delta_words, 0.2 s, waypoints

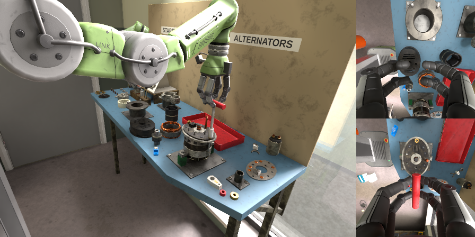R 122 234 627, 0 100 1, 78 -1 62, 10, tips 18 -11 146, 18 15 145, -18 13 146, -18 -13 145. L -167 307 957, 0 100 -1, 82 0 58, 22, tips 18 19 131, 18 -19 130, -18 -18 130, -18 18 130. Base. Camera 500, 2 43 90, 100 -4 0

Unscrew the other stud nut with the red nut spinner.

R left 1 down 4 tipaway 0 open 4t500497500i500502501m500502501r500498501 L right 0 cw 1 close 1t500500500i500500500m500501500r500499500 B501500500
